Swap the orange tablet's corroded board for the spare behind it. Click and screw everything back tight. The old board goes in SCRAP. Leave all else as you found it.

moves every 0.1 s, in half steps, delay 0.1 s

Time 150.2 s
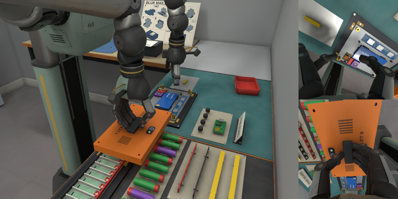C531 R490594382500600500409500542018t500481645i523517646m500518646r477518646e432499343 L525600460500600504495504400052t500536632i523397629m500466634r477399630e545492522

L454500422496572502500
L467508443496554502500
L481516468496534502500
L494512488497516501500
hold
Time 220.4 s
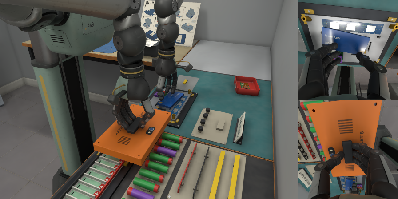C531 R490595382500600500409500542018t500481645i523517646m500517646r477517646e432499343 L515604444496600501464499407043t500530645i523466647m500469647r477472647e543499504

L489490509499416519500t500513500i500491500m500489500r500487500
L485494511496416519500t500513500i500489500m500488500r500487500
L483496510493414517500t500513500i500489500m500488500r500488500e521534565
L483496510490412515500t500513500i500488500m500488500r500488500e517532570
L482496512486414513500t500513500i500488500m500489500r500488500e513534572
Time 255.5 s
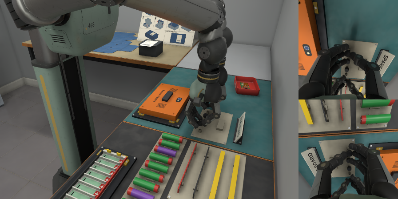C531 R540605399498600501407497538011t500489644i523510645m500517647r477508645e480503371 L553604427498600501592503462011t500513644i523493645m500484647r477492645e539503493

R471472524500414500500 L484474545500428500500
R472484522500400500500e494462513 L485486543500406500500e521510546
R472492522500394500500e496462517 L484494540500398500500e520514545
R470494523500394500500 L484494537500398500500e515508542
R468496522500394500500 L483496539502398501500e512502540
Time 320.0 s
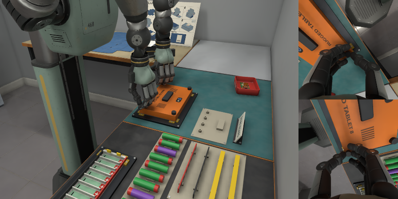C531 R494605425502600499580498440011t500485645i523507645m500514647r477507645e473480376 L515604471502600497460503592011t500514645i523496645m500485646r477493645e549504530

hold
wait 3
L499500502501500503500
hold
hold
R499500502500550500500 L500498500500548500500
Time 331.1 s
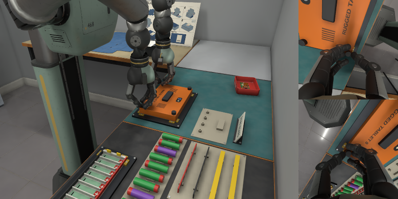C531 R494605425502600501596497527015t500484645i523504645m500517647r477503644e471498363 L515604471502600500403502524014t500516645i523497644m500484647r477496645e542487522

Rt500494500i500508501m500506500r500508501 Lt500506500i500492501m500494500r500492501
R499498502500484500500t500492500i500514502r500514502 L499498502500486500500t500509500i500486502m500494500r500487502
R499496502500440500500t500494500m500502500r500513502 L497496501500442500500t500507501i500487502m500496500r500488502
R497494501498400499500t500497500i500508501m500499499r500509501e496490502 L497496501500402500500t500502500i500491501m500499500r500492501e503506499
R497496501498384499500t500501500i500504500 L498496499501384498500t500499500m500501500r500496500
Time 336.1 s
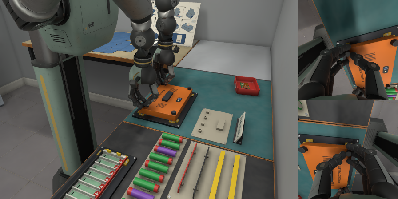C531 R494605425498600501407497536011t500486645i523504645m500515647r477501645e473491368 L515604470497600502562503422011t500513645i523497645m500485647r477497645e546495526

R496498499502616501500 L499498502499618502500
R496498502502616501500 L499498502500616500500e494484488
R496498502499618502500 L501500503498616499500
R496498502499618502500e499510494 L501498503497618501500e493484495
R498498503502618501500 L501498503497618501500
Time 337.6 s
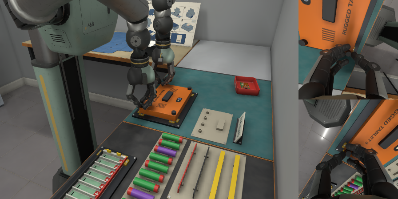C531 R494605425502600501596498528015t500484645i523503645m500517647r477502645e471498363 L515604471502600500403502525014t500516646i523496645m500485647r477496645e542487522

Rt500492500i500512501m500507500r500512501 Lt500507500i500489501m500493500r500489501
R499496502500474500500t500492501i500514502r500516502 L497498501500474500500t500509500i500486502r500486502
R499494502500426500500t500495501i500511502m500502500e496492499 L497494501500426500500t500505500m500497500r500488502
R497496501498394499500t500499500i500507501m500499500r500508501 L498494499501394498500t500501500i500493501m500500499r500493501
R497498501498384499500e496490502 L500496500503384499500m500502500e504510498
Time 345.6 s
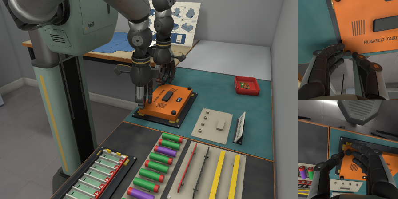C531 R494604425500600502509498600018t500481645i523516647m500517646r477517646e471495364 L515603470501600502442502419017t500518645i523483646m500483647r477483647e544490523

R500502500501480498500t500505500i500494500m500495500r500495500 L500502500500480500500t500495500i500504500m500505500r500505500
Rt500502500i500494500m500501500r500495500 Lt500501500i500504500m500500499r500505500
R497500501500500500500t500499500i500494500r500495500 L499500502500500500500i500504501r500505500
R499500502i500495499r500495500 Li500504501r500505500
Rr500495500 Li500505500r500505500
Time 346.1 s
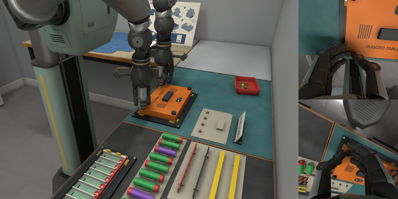C531 R494605425499600503490497599014t500485645i523508647m500516647r477510647e471495364 L515604471500600503458503409014t500517645i523488646m500485646r477490647e544491523

Rt500503499m500499499r500500499 Li500506500m500499501r500504500
Rt500509497i500497499m500496499r500498499 Lt500498499i500502499r500501499
R499498502500504500500t500514495i500494498m500493498r500496498 L497500501500504500500t500492497i500503498m500503499r500503498
R499498502500534500500t500515493i500493497m500492497r500494497 L497500501500534500500t500487495i500504497m500506497r500505497
R498498503500570500500t500514494m500491497r500495498e499504497 L499498502500570500500t500486494i500505497m500507497r500505497e495488497
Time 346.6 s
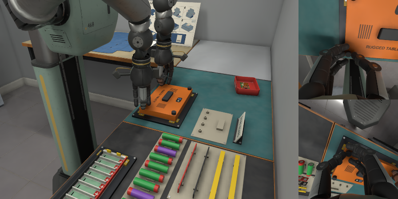C531 R494605425499600503491497600011t500487645i523502646m500516647r477505645e471496364 L515604470500600503457503410013t500516644i523494646m500485647r477495646e544491522

R498498503500588500500m500490497 L501498503498588499500t500488495m500508497r500504498
R498498503500592500500t500512495 L498498506497592501500
R497498505500594500500m500488496e503506499 L498498506499592502500i500501500e496488499
R498498506500594500500i500499500 L500500507500592500500m500509497
R498498506502592501500 L500500507500592500500t500491497
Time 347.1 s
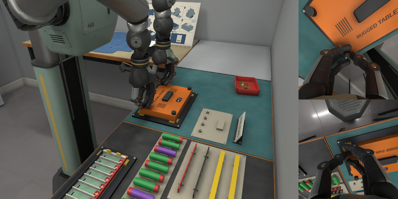C531 R494605424502600502563497577010t500489644i523498643m500517647r477501643e471497363 L515604470501600501406502466009t500512643i523499643m500485646r477501643e543488522

R498498506502588501500e503508502 L502500508500588500500t500496498i500498501m500506498r500498501
R500498507500558500500 L502502508500558500500t500500501i500496502m500503499r500496502
Rm500488496
R500498510500504500500
Lr500499501
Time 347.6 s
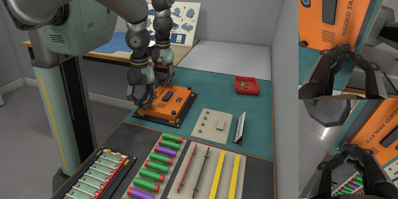C531 R493605424502600500596498528009t500489644i523497643m500516647r477500643e471498363 L514604470501600499403502525008t500512643i523496645m500486646r477498645e542487522

Lt500499500m500502500
R499498504500500500500 L499500504500500500500
hold
R499498504m500488496r500499500 Lm500503499r500501500
hold
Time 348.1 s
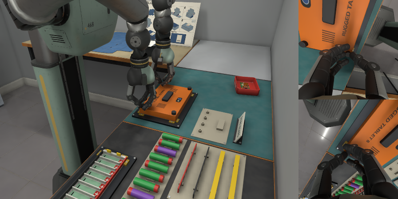C531 R493605424502600500596498527008t500489644i523497643m500515647r477500643e471498363 L514603470501600499403501525009t500512644i523495645m500486646r477497646e542486522

R499498502 L499498502
Ri500499500
Lt500498499i500501500m500503499
Rt500510496m500487495
hold
R499498502
Rr500499500 Lt500498500
hold
Rm500486495
R499498504t500506498m500492497 Lt500499500m500502500
R500498510t500501500m500499500 L501504506t500500499m500501500
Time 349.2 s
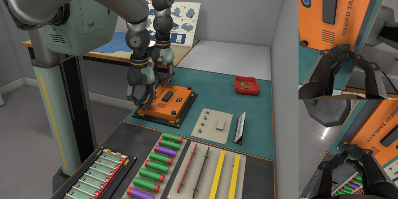C531 R493605424502600500596498527007t500490644i523496643m500515647r477499643e471498363 L514603470501600500403501525007t500512644i523496645m500487646r477498645e542486522

R501498513t500499500i500501500m500501500r500501500 L503506507t500501500i500499500m500499500r500499500
Rr500502500 Lt500501500
R499500509503500499500t500500499i500502500m500501500 L501504506501492498500t500501500i500498500m500498500r500498500
Ri500502500r500503500 L501500506501472498500t500502500i500498500m500498500r500498500
R501500503500500500500t500498499i500505501m500504500r500505501 L499498504501456498500t500505500i500495500m500495500r500495500
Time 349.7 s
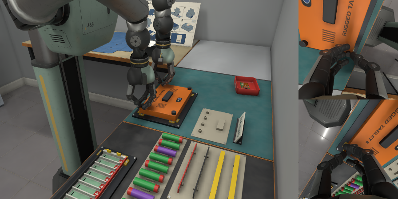C531 R493605425502600501596498527013t500487645i523497643m500517647r477500643e471498363 L515604470502600500403502523010t500513643i523495645m500486646r477497645e542487522

Rt500493499i500513502m500508499r500513502 L501498503500450500500t500511501i500488501m500492500r500488501
Rt500489499i500520502m500512499r500516502 L499500502500450500500t500513501i500487501r500485501
Rt500489500i500517502m500508499r500514502 L499500502500450500500t500507501m500496500
R497498501t500495500i500511501m500502500 L497498501501450498500t500501501m500500501e501502496
Rt500500501i500506501m500497500r500505501 L497498501501450498500i500497500m500502500
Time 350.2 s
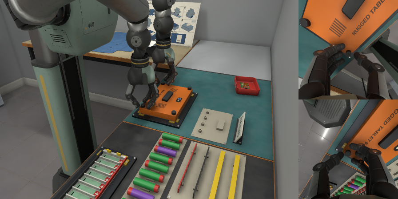C531 R494605425502600501596498527032t500478644i523515645m500527646r477516646e472499363 L515604471501600501403502478029t500524644i523482646m500478646r477483646e543489523

Rm500496501 L498498499500450500500t500498500m500502500
Rm500496501 L498498499500452500500r500499500
Rm500497500 L499500502500452500500t500497500i500502500m500502500r500502500
Rm500497499 L499500502501450498500t500495500i500504500m500505500r500505500e501502498
L499500502501450498500t500495500
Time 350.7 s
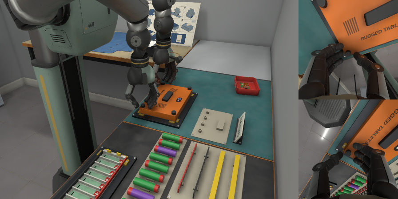C531 R494605425502600501596498527028t500477645i523520646m500523647r477520646e471498363 L515603470501600502423502436025t500522645i523480646m500480646r477480646e544490523

Rm500498500 L497502501500450500500t500495500i500504500m500505500r500505500
L497504501500458500500t500495500i500504500m500505500r500505500
L499502502500478500500t500495500i500504500m500505500r500505500
Lt500495500i500504500m500501500r500505500
Lt500501500i500504501r500505500
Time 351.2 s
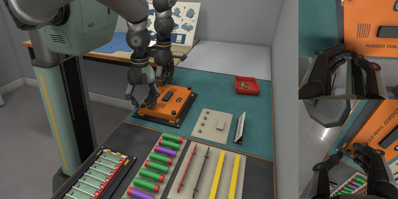C531 R494605425502600501596498527025t500477645i523520646m500521646r477520646e471498363 L515604470500600503454502411013t500516645i523486646m500485647r477488647e544492523

Li500504500m500500499r500505500
Lt500501499i500505500r500505500
Li500505500r500504500
Li500505500
Lt500498499i500500499r500501499
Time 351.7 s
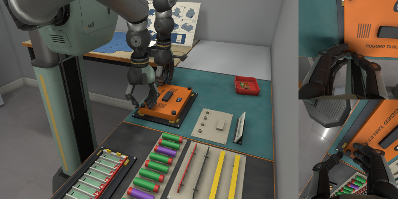C531 R494605425502600501596498527025t500477645i523520646m500520646r477520646e471499363 L515604471500600503454502411014t500516645i523492647m500485646r477495647e544492523

L499500502500502500500t500492497i500502498m500504499r500503498
L499500502500506500500t500487495i500504497m500507498r500505497
L499500502500542500500t500486495i500505498m500508498r500506498
L499498502500586500500e494486491
L501498503498610499500m500509497
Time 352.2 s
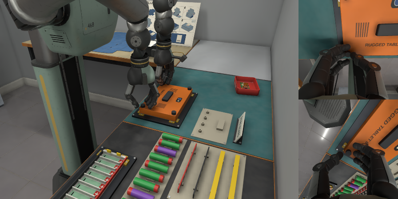C531 R494605425502600501596498527025t500477645i523520646m500520646r477520646e471499363 L515604470500600502442502418011t500513644i523497644m500485646r477500644e544492523

L499500504498616499500m500511496
L500500507500618500500i500501500r500501499e494486501
L500500510500618500500
L500500510500580500500i500501500
L501500513501532498500m500508497
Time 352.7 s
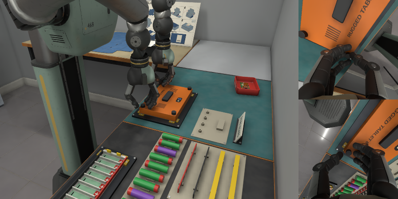C531 R493605425502600501596498527025t500477645i523520646m500520646r477520646e471498363 L514604469502600499401502511007t500512644i523499644m500487646r477503643e542488521

L504500512
hold
L499500504500500500500
hold
Li500501500m500509497r500501501
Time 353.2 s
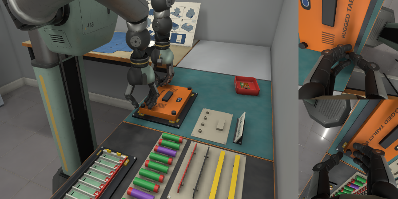C531 R494605425502600501596498527025t500477645i523520646m500520646r477520646e471498363 L514604469502600499403502525006t500510643i523500644m500487646r477503643e542487521

L501498506
L499498502500500500500t500491496m500510496r500501500
hold
Lm500511496
Li500501500
Lt500492497
L499498502
hold
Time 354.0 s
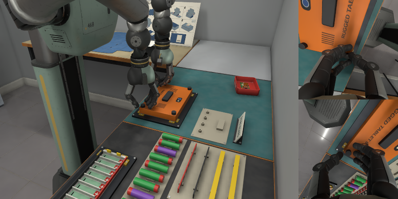C531 R494605425502600501596498527025t500477645i523520646m500520646r477520646e471498363 L514604469501600498403502525004t500509643i523501644m500487646r477504643e542487521

Lt500492497m500511496r500501500
Li500501500m500511496
Lt500496499i500500501m500509497r500500501
R499496502500486500500 L502502508t500499499i500499500m500504498
R499494502500466500500 L507502515503500499500t500501500i500499500m500499500r500499500
R499494502500454500500 L507502517t500501500
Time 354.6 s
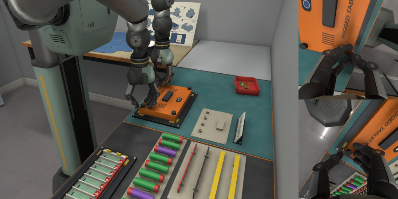C531 R494605425502600501594498535025t500477645i523520646m500520646r477520646e471498363 L514604469501600498403502525001t500508643i523501644m500489646r477504644e542487521

R501496503500450500500 Lt500501500i500499500m500498500r500498499
R499498504498450499500 Li500498500r500498500
R499498504498450499500e499492502 Lt500501500i500498500m500498500r500497500
R501498503500450500500 Lt500506500i500493500m500494500r500493501
R501498503500450500500 Lt500513501i500484501m500489500r500484502
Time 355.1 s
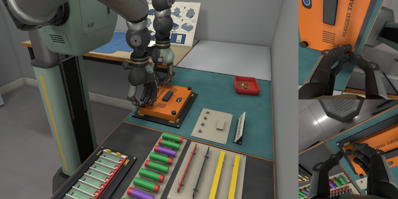C531 R494604425502600502567497574025t500477645i523520646m500520646r477520646e471497363 L514604469501600499403502525006t500510642i523499644m500486646r477502643e542487522

R499498502500450500500 Lt500518503i500483503r500481503
R499498502500452500500e501492503 Lt500517502i500487502m500495500r500484502
R499500502498450499500t500504500i500497500m500496500r500496500 Lt500508502m500500501
R499500502498450499500t500505500i500496500m500495500r500495500 Lt500499501i500496501r500495501
R497500501500450500500t500505500i500496500m500495500r500495500 Lt500495500m500503500
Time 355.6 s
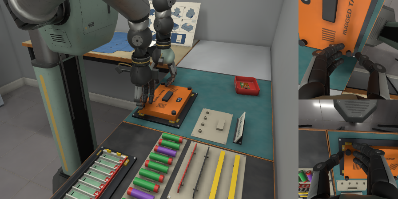C531 R494604425500600502525498597022t500479645i523519646m500519647r477519647e471496364 L515604471502600500403502525033t500527645i523481646m500477647r477481646e543487523

R498502499500450500500t500505500i500496500m500495500r500495500
R500504500500464500500t500505500i500496500m500495500r500495500
R499502502500484500500t500505500i500496500m500500499r500495500 Lm500501500
Rt500501500i500496500m500500499r500495500
Rt500499500i500496500r500495500
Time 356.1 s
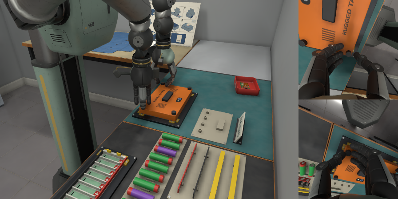C531 R494605425499600503495497600013t500485645i523513646m500516647r477511647e471496364 L515604471502600500403502525026t500523645i523480647m500479646r477480647e543487522

Ri500496500m500500501r500495500
Ri500496500r500495500
Ri500495500
Ri500495500m500500499
Rt500505498i500499499m500496498r500498499
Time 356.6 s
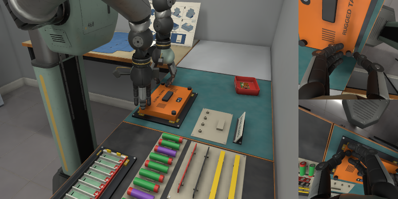C531 R494605425499600503495497600015t500483645i523507647m500516647r477505647e471496364 L515604471502600500403502525025t500523645i523480647m500480646r477480647e543487522

R499500502t500512496i500497498m500492498r500495498
Rt500518493i500494497m500489497r500492496
Rt500517492i500494497m500489496r500492496
Ri500495498m500488496
Rt500515493m500487495r500497499
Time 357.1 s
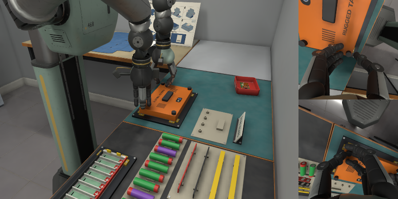C531 R494605425499600503495497600010t500488644i523500643m500516647r477497643e471496364 L515604470502600500403502525025t500523645i523480647m500480646r477480647e543487522

R499498504500512500500m500486495
R499498504500554500500e500502500
R499498504500596500500
R499498504500616500500e501508496
R498498506500618500500
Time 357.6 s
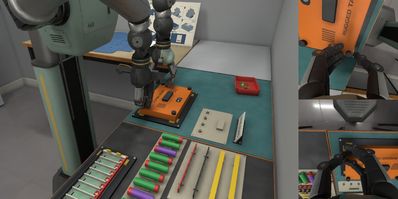C531 R494605425500600502543498590010t500488644i523499643m500516647r477495642e471497363 L515604470502600500403502525025t500523645i523480647m500480646r477480647e542487522

R495498507502620501500m500486495e503510499
R496498509503608499500e503508499
R498498511501566498500
hold
R498498513502504501500
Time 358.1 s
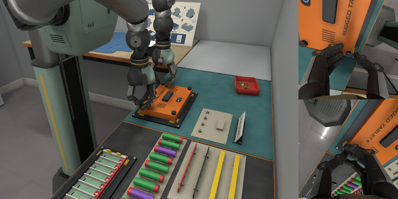C531 R494605424502600500596498528006t500490643i523499643m500514647r477495642e471498363 L515604470502600500403502525025t500523645i523480647m500480646r477480647e543487522

hold
hold
R499498504500500500500
Rm500487495
Rt500512495i500499500
Rm500486495
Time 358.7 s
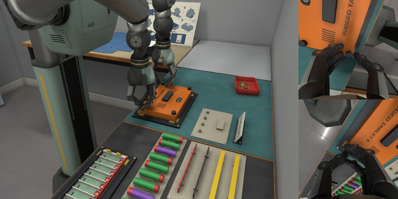C531 R494605423502600500596498527005t500491643i523499643m500514647r477495642e471499363 L515604470502600500403502525025t500523645i523480647m500480646r477480647e542487523

R499498502500500500500r500499500 L499500502
hold
Ri500499500m500485494
Rr500499500
R499498502
hold
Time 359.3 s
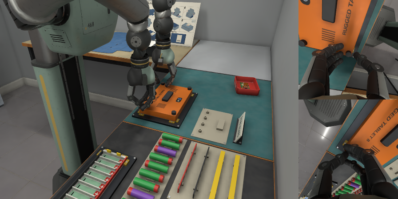C531 R494605423501600500596499527004t500492643i523497643m500514647r477494642e471499363 L515604471502600500403502525025t500523645i523480647m500480646r477480647e543487522

Rm500484494
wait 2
Rt500505498m500492497
Rt500499500m500501500
Ri500501500r500501500
Rm500501500
Rt500499499i500502500r500502500
Ri500502500m500501499r500502500
Rt500495500i500506501m500505500r500506501 Li500499499
Rt500489501i500516503m500509499r500516503
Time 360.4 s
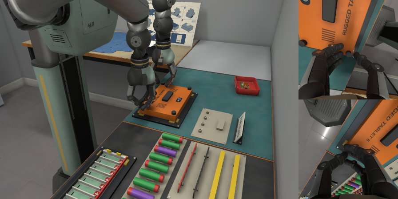C531 R494605423502600500596499527008t500490643i523498643m500516647r477495642e471498362 L515604471502600500403502525025t500523645i523480647m500480646r477480647e543487522

Rt500484502i500519504m500509500r500522504 Li500499500
Rt500490501i500517503m500505500r500519503 Li500500501
Rt500496500m500501500
Rt500500501m500498500
R499488504501498498500r500503500 L497488501500498500500
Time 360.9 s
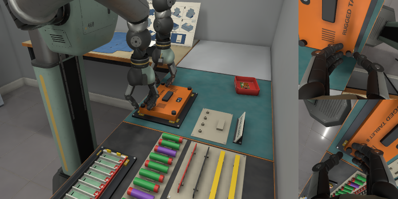C531 R494605423502600500596499527030t500477644i523519646m500524647r477518646e471499362 L515604471502600500403502525025t500523645i523479647m500480646r477480647e543487522

R499468512501494498500t500501500m500497500 L499468502500492500500
R499442512500476500500t500496500i500505500m500502500r500506500 L499448502500472500500t500504500i500497500m500496500r500496500
R498420503500448500500t500492500i500508500m500507500r500509500 L501436503500440500500t500507500i500493500m500493500r500492500
R497412483499430502500t500489500i500511500m500510500r500511500e447444485 L505430506502420501500t500510500i500490500m500490500r500490500
R494418459499424502500t500488500i500511500m500511500r500511500e432450479 L511430512502416501500t500511500i500489500m500489500r500489500
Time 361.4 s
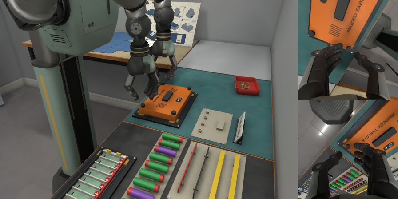C531 R494593425502600501588498547032t500474645i523524647m500525647r477524646e466491362 L515594471502600500400502501031t500525645i523476647m500476646r477476647e540482527

R494436438499422502500t500488500i500511500m500511500r500511500e424468469 L521438522502414501500t500512500i500488500m500488500r500488500
R492462419497424501500t500488500i500511500m500512500r500511500 L532450534502414501500t500512500i500488500m500488500r500488500
R493482422497434501500t500488500i500512500m500512500r500512500 L540466545500414500500t500513500i500488500m500488500r500488500e490496571
R495492441497450501500t500490500i500510500m500510500r500510500 L545480551500414500500t500511500i500490500m500490500r500490500e492506572
R495498465497468501500m500506500 L544490550500422500500t500508500m500493500e494514561
